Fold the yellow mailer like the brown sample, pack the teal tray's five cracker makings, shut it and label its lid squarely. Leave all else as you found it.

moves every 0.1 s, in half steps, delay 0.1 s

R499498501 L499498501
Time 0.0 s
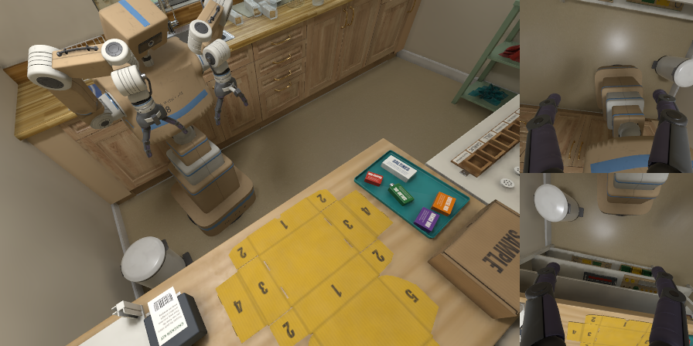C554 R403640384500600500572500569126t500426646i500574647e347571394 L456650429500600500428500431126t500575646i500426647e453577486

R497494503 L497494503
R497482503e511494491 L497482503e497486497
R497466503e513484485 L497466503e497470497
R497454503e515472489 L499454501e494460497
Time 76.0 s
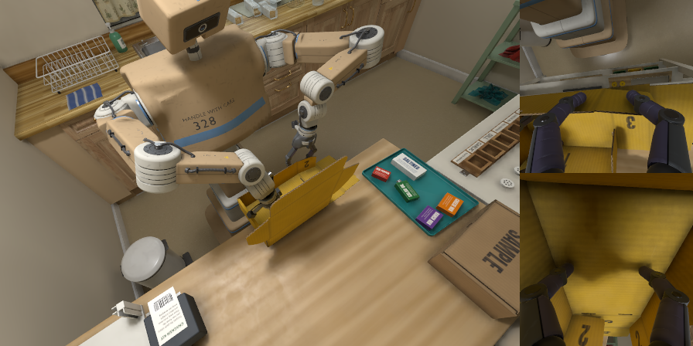C554 R497689336519597513444500583092t500446646i500554646e435595318 L519679382484599494590517539056t500536646i500464647e568594418

L508496485500556500500e489486485
Ri500498502 L503496484500556500500e490492481
L499496483500554500500e487496475
L495496482500554500500e480490469
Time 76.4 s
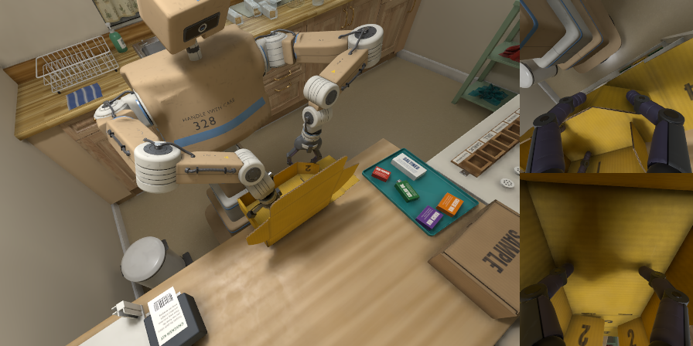C554 R497689336519597513444499583092t500446646i500554647e435595318 L521678379483598501598517498056t500536646i500464647e567592416

Rt500497500 L492496479499556499500
L486496477499554499500
L472496472500540500500
L456498468500520500500
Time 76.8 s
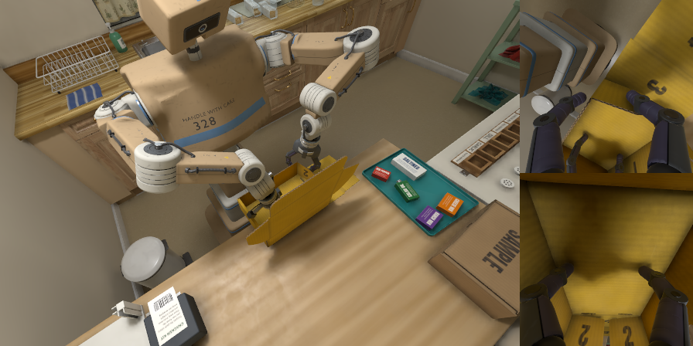C554 R497689336518597514444499583092t500445646i500554647e435595318 L519678374484599507590517461056t500536646i500464647e562590408

L449498470500490500500
L448498474499462499500
L452500484497448500500
L458500489499446501500
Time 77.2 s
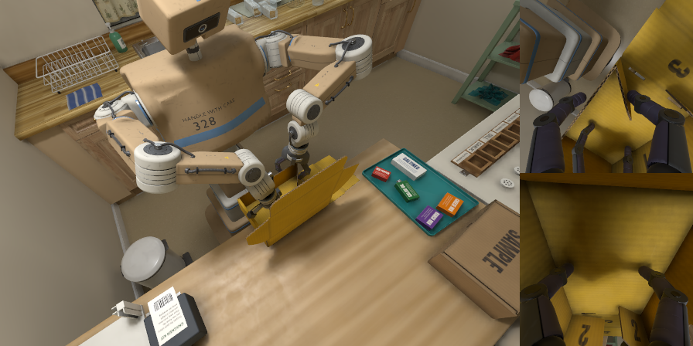C554 R497689336518597514443499582092t500445646i500554647e435595318 L508678368484599505595517473057t500537646i500464647e555591400

Ri500498501 L466498493500448500500
L473498497500456500500
L483498501499472501500
Lt500499499
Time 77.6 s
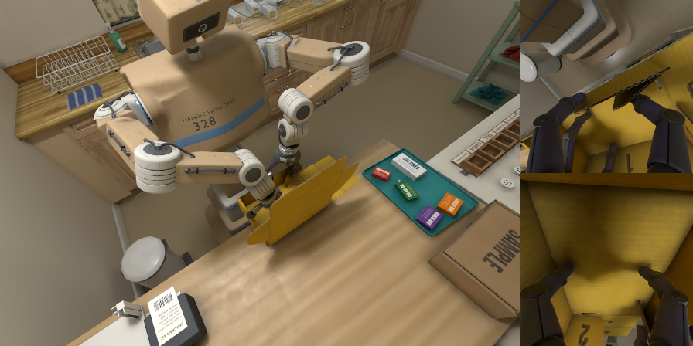C554 R497689336518597514443499583092t500445646i500554647e435595318 L502678366483599499598517507057t500537646i500464647e554594397

hold
Lt500498499
L499498501500504500500t500505500i500494500
L509498502500520500500t500519500i500482500
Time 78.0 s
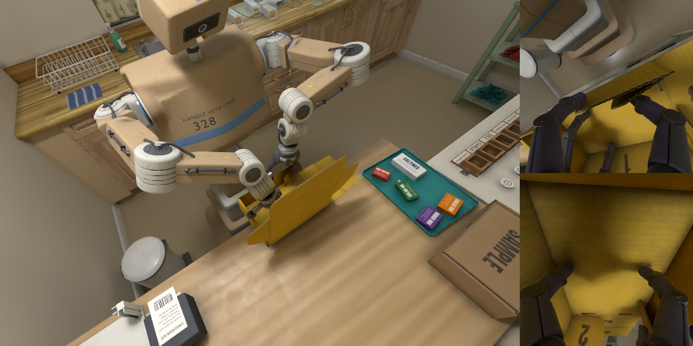C554 R497689336518597514444499583092t500445646i500554647e435595318 L501678366483598498598517509057t500537645i500464647e554594398

L520498505500538500500t500522500i500483500
L529498507500548500500t500519499e503482508
Ri500498500 L533496511501552499500t500509499e502480507
L538496515501554499500t500498501
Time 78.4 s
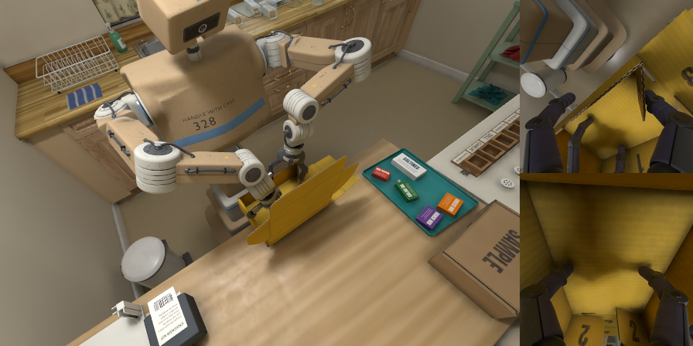C554 R497689336518597514444499583092t500445646i500554647e435595318 L507678368483598504595517476098t500561645i500447647e555591399

L544498520500552500500t500494501
Ri500498501 L550498528500530500500t500494501
L554498538497508500500
L558500552485498508500
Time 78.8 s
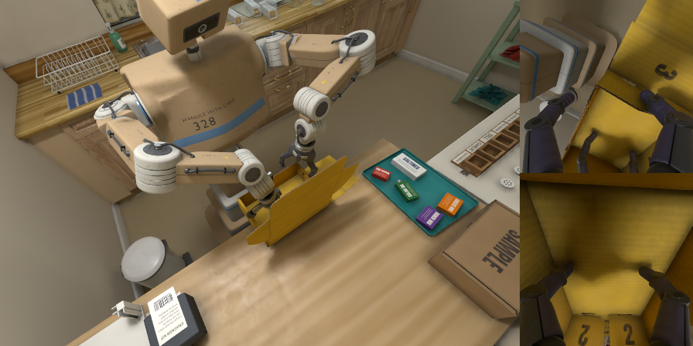C554 R497689336519597513444500583092t500445646i500554646e435595318 L516678373484598508587518454093t500556646i500446647e559590404

L560502565470500519500
L564504576459512525500
Ri500497502 L565506577455522527500
L566508576453526528500
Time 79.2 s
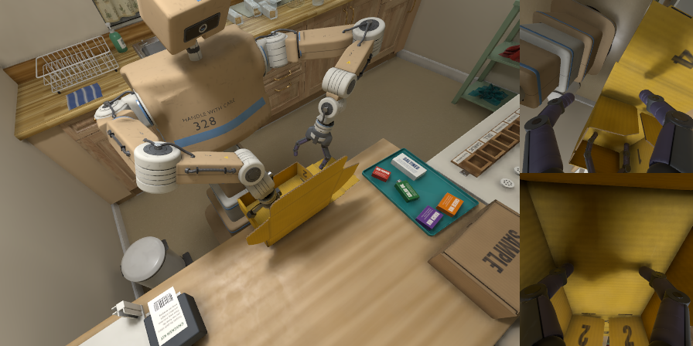C554 R497689336519597513444500583092t500445646i500554646e435595318 L532679388467593482580517442092t500555646i500446647e576598448

Rt500498500 L566508576452526527500
L568508574452526527500
L566506573452526524500
Ri500498502 L557506565457524521500
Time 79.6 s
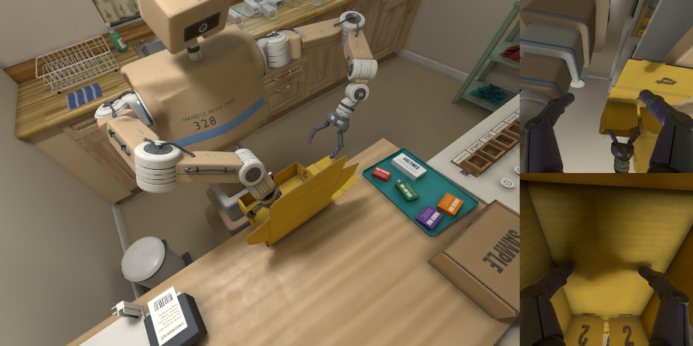C554 R497689336518597513444499583092t500445646i500554646e435595318 L544681402446576463566510425092t500555646i500446647e571605476

L542504549467518516500
L521500524482510508500
L505498507
hold
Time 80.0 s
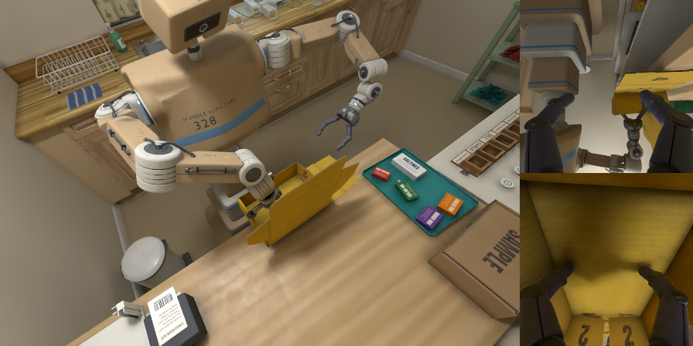C554 R497689336518597514443499582092t500445646i500554647e435595318 L552681411435562455557499418092t500555646i500446647e568606482

hold
L496498499500500500500
hold
L497512500
L497540500
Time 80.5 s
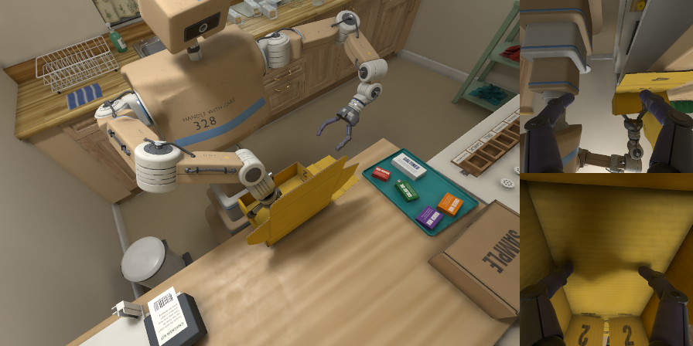C554 R497689336518597514443499582092t500445646i500554647e435595318 L552681411435562455557499418092t500555646i500446647e568606482

Ri500498501 L497562500
L497572500500502500500
L488558495e514516464
Rt500499500 L474534484e507508477
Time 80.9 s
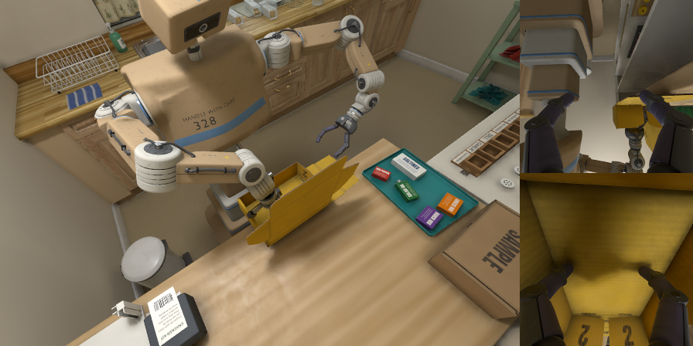C554 R497689336518597514443499582092t500445646i500554647e435595318 L551695410434561456555500417092t500555646i500446647e571610474

L469500478501498496500
R496516502 L469472480504498496500
L476448484504498493500
R496518502 L484428488507500490500
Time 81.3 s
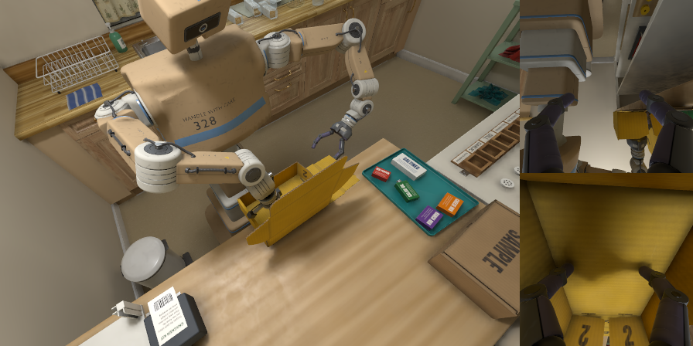C554 R497689336518597514443499582092t500446646i500554647e435595318 L546694406436563457556500417093t500555646i500446647e570608476

L482422484509502487500
Rt500499501 L473422476513502482500t500499500
R496520502 L466422466517500475500
L458428460520498469500
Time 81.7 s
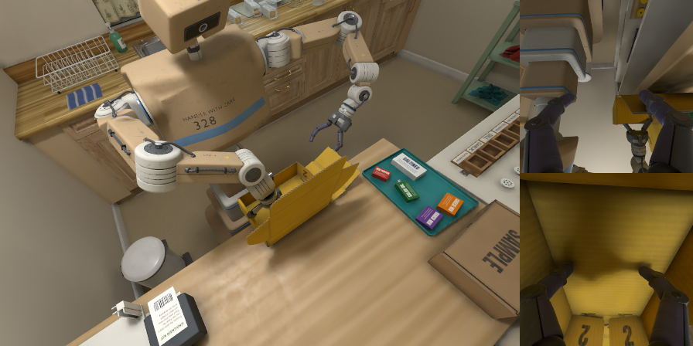C554 R497689336518597514443499582092t500445646i500554646e435595318 L542680403443572461556500417092t500555646i500446647e569605480

L455438451522496466500
R496522502 L453450444522494463500e530446379
L454466443516490461500e519434359
L460480445509482463500e502438357
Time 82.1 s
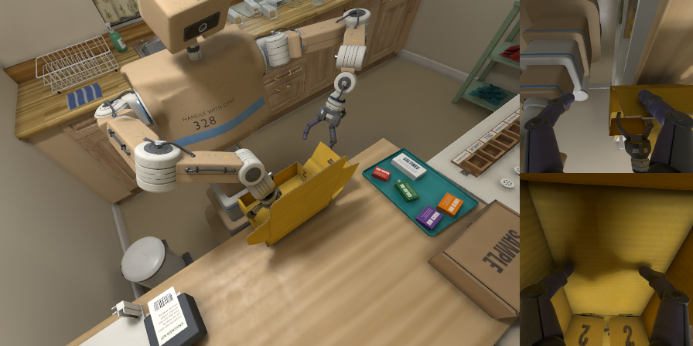C554 R497689336519597513444500583092t500446646i500555646e435595318 L534668393465589472559498419091t500554646i500446647e574597464

L466492451502476467500e486446363
Ri500496502 L471500452500476470500t500501499e467444360
L471504452497474470500e441432353
Rt500498500 L469506451497474470500e415436349
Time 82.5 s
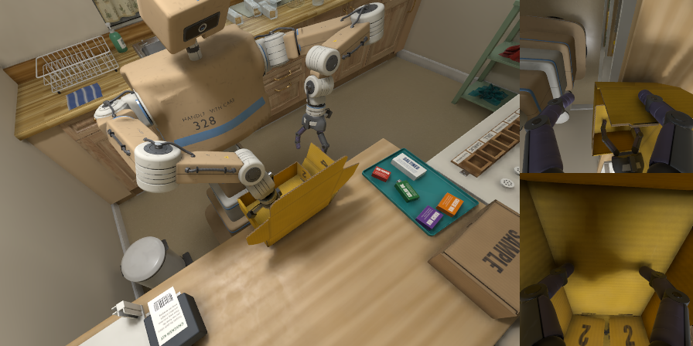C554 R497689336519597513444500583092t500446646i500555646e435595318 L527666381497596472570482431091t500554646i500446647e568580424

L466508454498484472500t500501500e399446364
L464510457499500475500e398462389
Ri500496502 L463512464502512480500
L461512468508520485500
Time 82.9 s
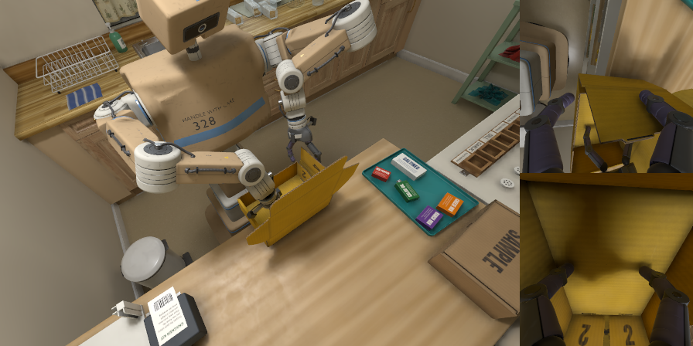C554 R497689336519597513444499583092t500446646i500554646e436595318 L521669371519594471570467436092t500555645i500446647e547572400

Ri500496502 L467512471512522495500t500500501
L471514469516524503500
L477518474520520510500
L482520481524516516500
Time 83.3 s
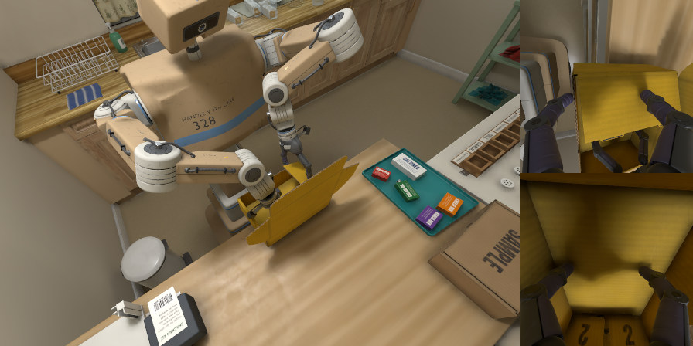C554 R497689336519597514444499583092t500445646i500554646e436595318 L515672365518596478558472424095t500557646i500445647e543576395

L488520486525510517500t500498500
L494522489525506517500t500497500i500502500
Ri500496502 L500524494526502516500
Rt500499501 L503528500525500514500
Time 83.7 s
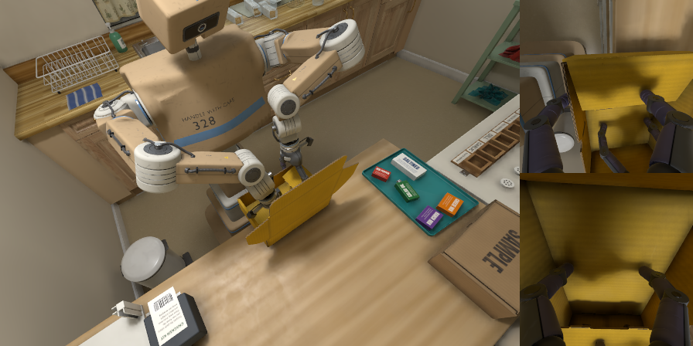C554 R497689336519597514444499583092t500445646i500554646e436595318 L512676362507600493556490417095t500556646i500445647e545580394

L507532507523500510500t500495501i500508501
L513536512520500505500t500494501i500509501
L518534516514500499500
L521524516510500492500t500497500i500505500
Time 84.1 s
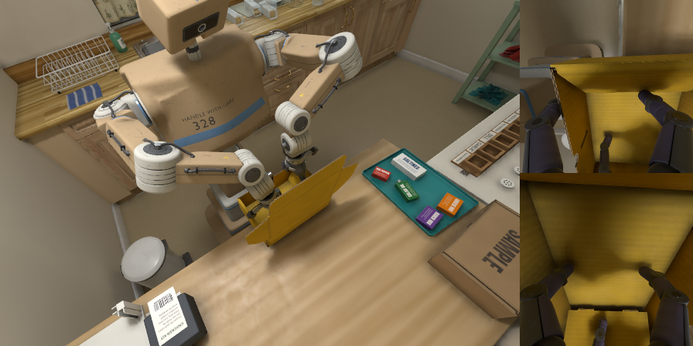C554 R497689336519597513444500583092t500446646i500554646e435595318 L514684363500599511555509417087t500552647i500448647e544587391

L521512516507500490500t500500499i500502500
L518500513507500490500t500501500i500501500
L519496515505500491500t500502500i500499500
L525496517505498491500t500499500i500502500
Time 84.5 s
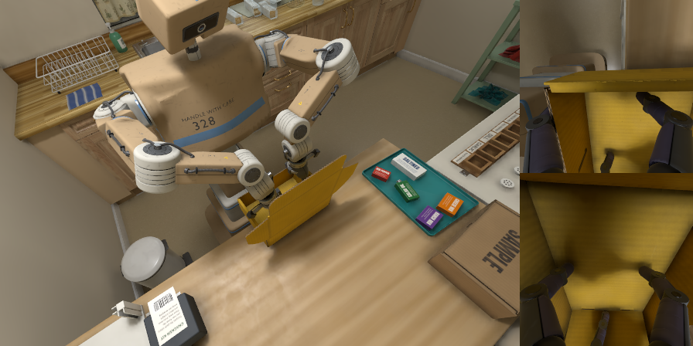C554 R497689336519597514444500583092t500445646i500554647e436595318 L517686365506599516554510417085t500551646i500449647e542587389

L528496520t500499500
Rt500499500 L528494520504496496500t500499500i500501500
L525494517
hold
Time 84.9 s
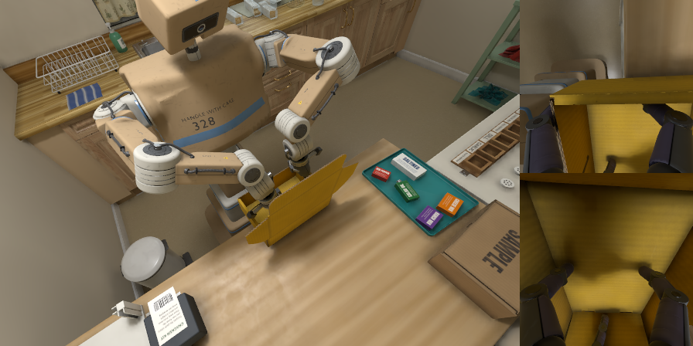C554 R497689336519597514444499583092t500445646i500554647e436595318 L520685368508598517553510416085t500551646i500449647e543587390

hold
hold
L507502507
L506506505e499500499
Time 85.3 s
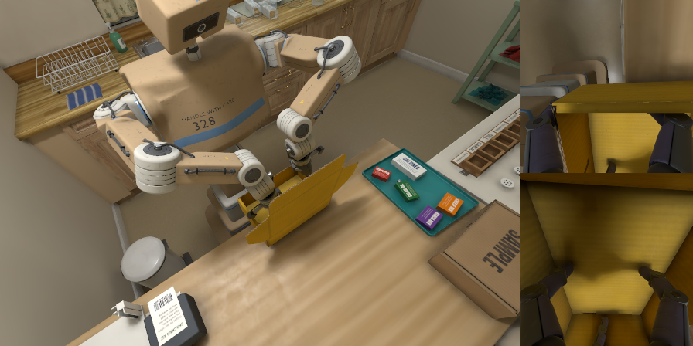C554 R497689336519597514444499583092t500445646i500554647e436595318 L521685368508598518554511416085t500551646i500449647e543587391

L493500502496494499500e496496499
Ri500496502 L481486497492494500500
R494520500 L480460495490496502500t500503500i500498500
R494518500 L487438499490498502500t500504500i500496500
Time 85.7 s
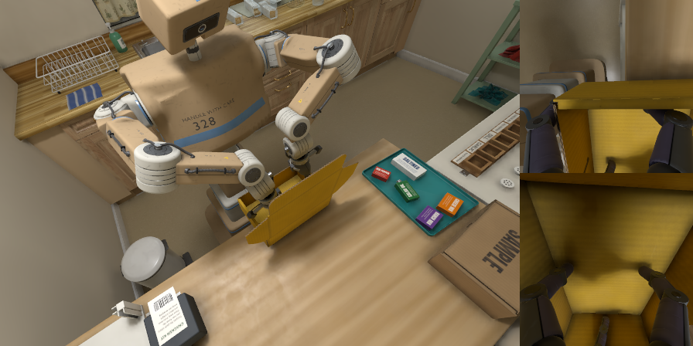C554 R497689336519597514444499583092t500445646i500554647e436595318 L519685368508599515555508417085t500551646i500450647e543586391

L495422503487498502500
R496516502 L503422505489500503500
L518440510495500514500
Ri500496501 L529462515501498523500
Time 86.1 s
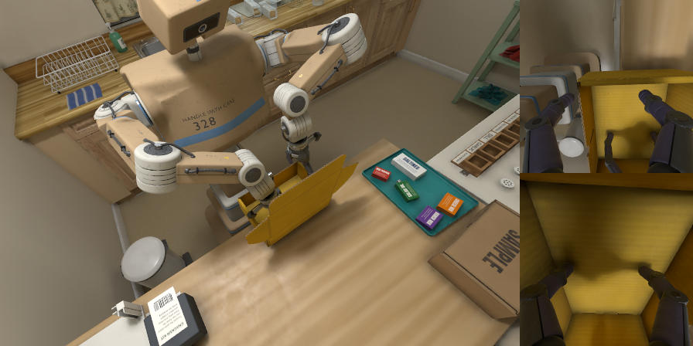C554 R497689336519597514443499583092t500445646i500554647e436595318 L519668368505600505555502417092t500554646i500446647e550574401

R494516500 L522482512502500515500
Rt500500501
L497498500501500501500
hold
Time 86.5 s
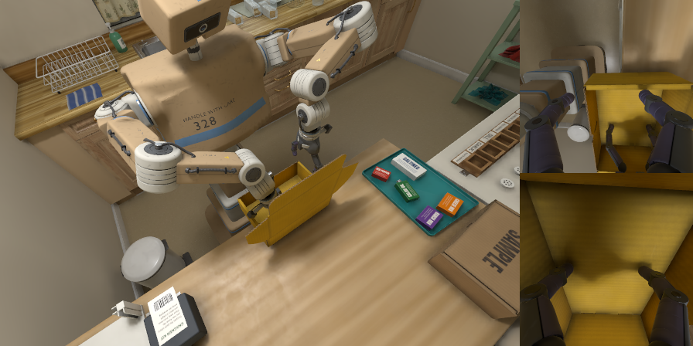C554 R497689336519597514444499583092t500445646i500554647e435595318 L522665370496600506555508417092t500554646i500446647e554574406

Rt500501500
L499500501
L500508503
L502514504
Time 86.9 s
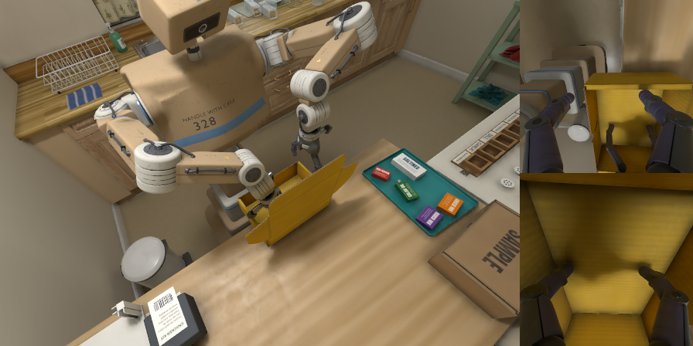C554 R497689336519597514444499583092t500445646i500554646e435595318 L522666370495600507556508417092t500554646i500446647e554575406

L500516503
L499514501
L497512500
L499512501
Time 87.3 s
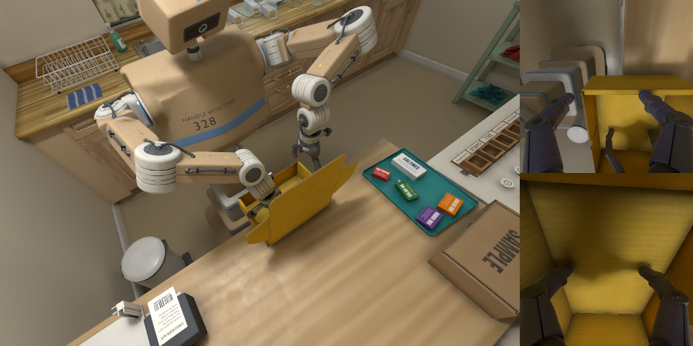C554 R497689336519597514444499583092t500445646i500554646e435595318 L523669370496600506556507417092t500554646i500446647e555577405

L499512501
Rt500501500
L497510503504500501500
hold
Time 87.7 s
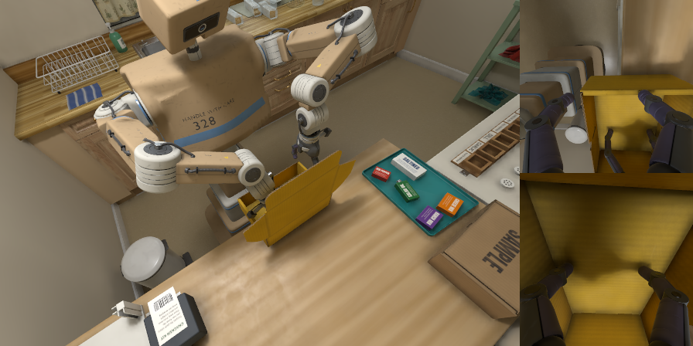C554 R497689336519597514444499583092t500445646i500554646e435595318 L523669370496600505556506417091t500553646i500446647e555577405

Lt500502501
R494510500t500507500i500492501 L499504501t500493501i500505500
R494488500t500513500i500487500 L499486501t500487501i500511500
R492460500499500499500 L497468503504504501500t500488500i500511500
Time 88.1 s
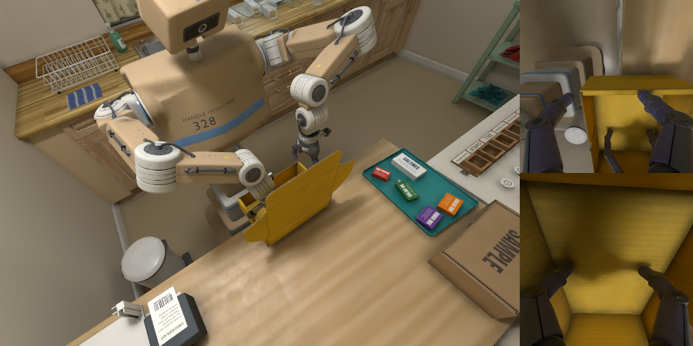C554 R497689336518597514444499583082t500450646i500549647e435595318 L523668370496600505556507417081t500548647i500450647e555577405

R487428502500500494500i500489500 L493464493497520497500i500511500e487472502
R480408501501500496500t500504500i500495500 L491474484487540494500i500510500e483472498
R476406500504500496500t500503500i500495500 L490488472480558490500t500498500i500505500
R471408493503502494500t500505500 L491496465477570487500t500497500i500504500
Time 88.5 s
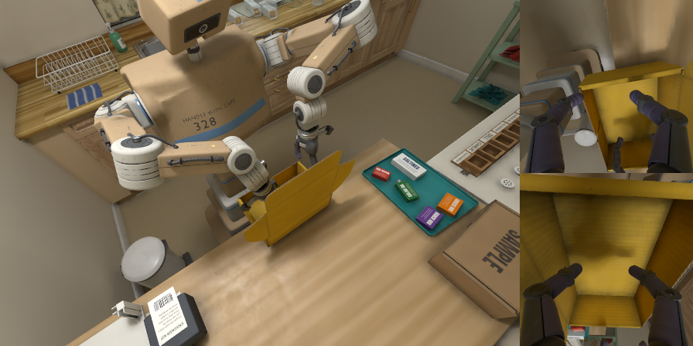C554 R494673336521597514444500583064t500458646i500539647e430586316 L522663367500600499537499407064t500541646i500461647e553572406

R455426478501502490500e432456474 L492498461475574486500t500499500i500501500
R437442465499502489500t500508499i500487498e412464467 L492498461475574486500t500496500i500508499
R428456457498504487500t500501500i500499500 L491498465478566483500t500497500i500501500
R427460453499506486500 L493500469481560480500t500495499i500507499
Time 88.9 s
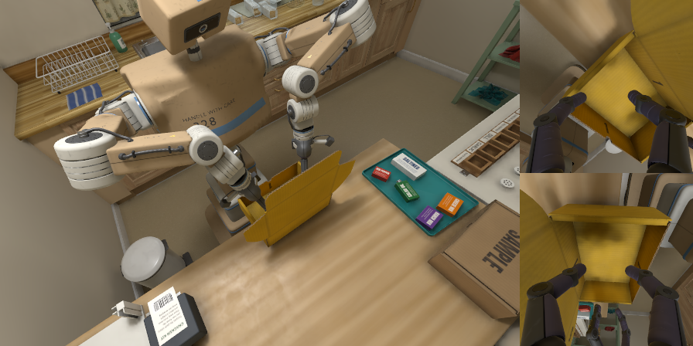C554 R484658330529595513446505584050t500465645i500532646e415576310 L521663357505598480482481404056t500538646i500466647e551570405

R432462450506518487500t500498501 L493500472483554477500t500499500i500498500
R443460446515530489500 L493500472485550475500
R466462451525542493500 L493500472484550473500
R488468460534550495500 L494500473483548474500t500501500e485500487
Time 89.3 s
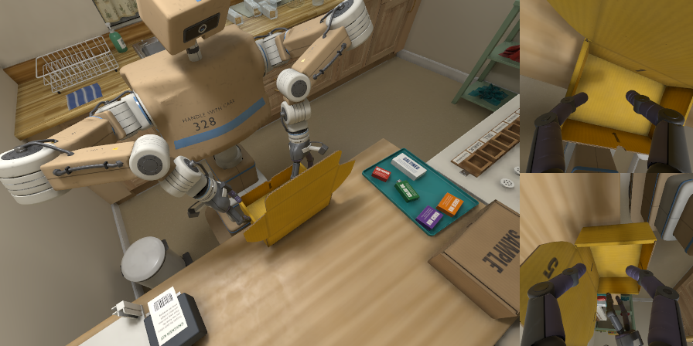C554 R470649317542590515466501594056t500463646i500536647e387577303 L520663349512592463437478425054t500536646i500465646e548570402

R500472465535554497500 L496506472483546474500
R502472464537554498500 L493516469482542475500
R501472466537552498500e476512497 L487536470482524484500
R501470466538552497500 L483554468483506492500
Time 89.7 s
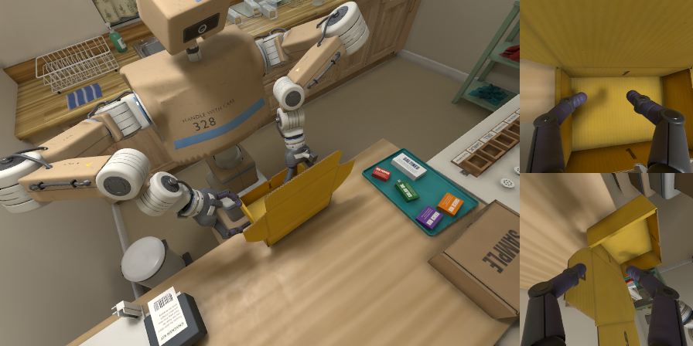C554 R471643309551584520505474596056t500463646i500536647e380580303 L518668342514584448416482449056t500537646i500465646e545574397

R501470463541550499500 L481562470483494498500
R501472463544546502500 L483564471484490499500
R501472466545546503500 L487558470484490499500
R501472466547546502500 L493550469486490501500
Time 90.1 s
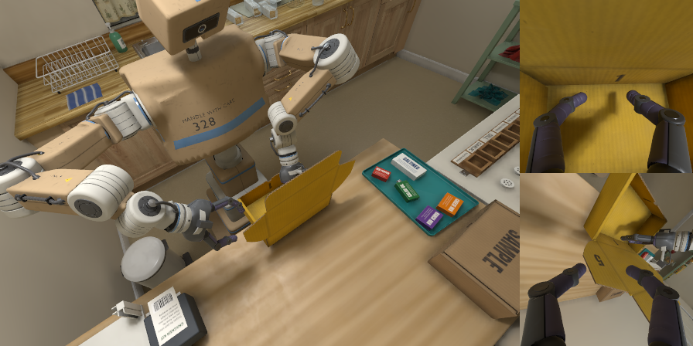C554 R471638301558577526535448578056t500463646i500536647e377583302 L515680335518578440417479448056t500537646i500465646e541584389

R502470467545544500500 L507528471
R502470467547544502500 L517512472
R502470467547542505500 L531502474
R502470464550540507500 L542498474
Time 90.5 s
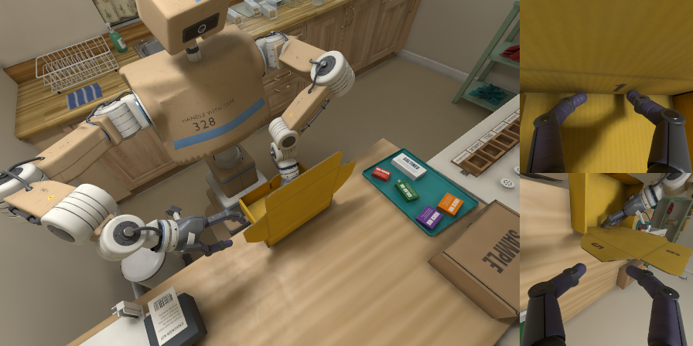C554 R471632293566568531556427540056t500463646i500536647e375586301 L517686328520576438419476446056t500537646i500465646e539593386

R502472464551538509500 L547496475e540516525
R502472464553536507500 L551496476
R502470467553534507500 L553498477e537522525
R501470466553536507500 L551496476e531520522
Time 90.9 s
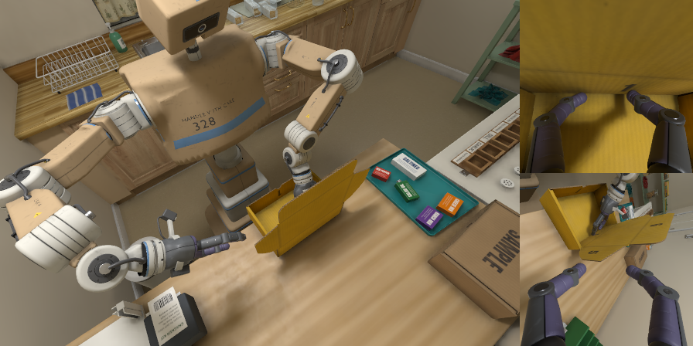C554 R472625285572559537565425492056t500463646i500536647e379588300 L527686322520576438419476446056t500537646i500465646e546595391

R501474472546530506500 L550498477
R500478479537524506500 L553498477
R501488490520514505500 L553498477499502499500
L551496476e513514509
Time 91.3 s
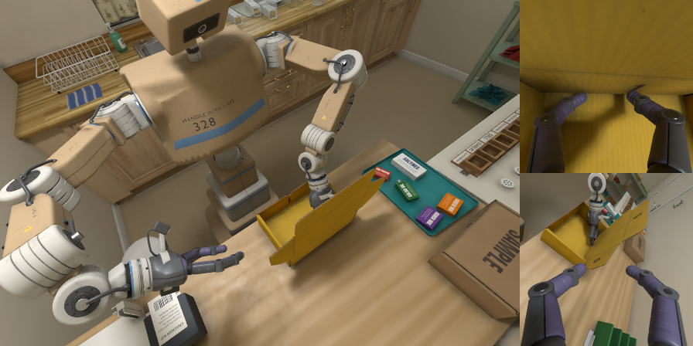C554 R472620278577550538563437455056t500463646i500536647e385588300 L540686315519576437419476446056t500537646i500465646e552598396

R500496506 L550496477e515522511
R499496507500500500500 L546496479e510520507
L529496489
R500498506
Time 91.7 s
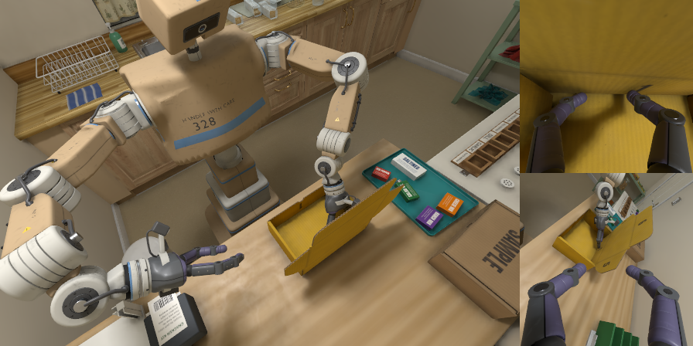C554 R472620278577550538563437454056t500463646i500536647e385588300 L549686310519575437419476447056t500537646i500465646e554601397

hold
hold
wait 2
R500498508
R502496510 L499498504
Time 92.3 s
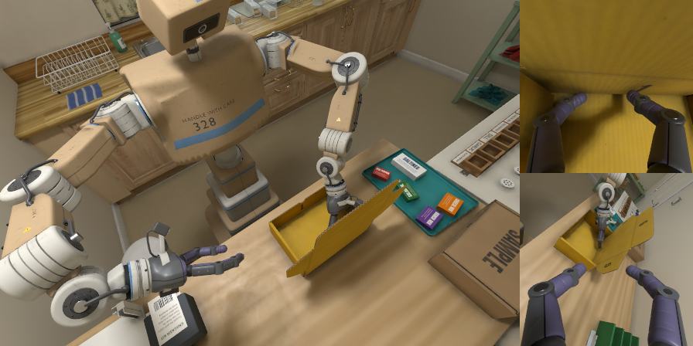C554 R472620278577550538563437455056t500463646i500536647e385588300 L549686310519575437419476447056t500537646i500465646e554601397

R502496510 L500498506
hold
hold
hold
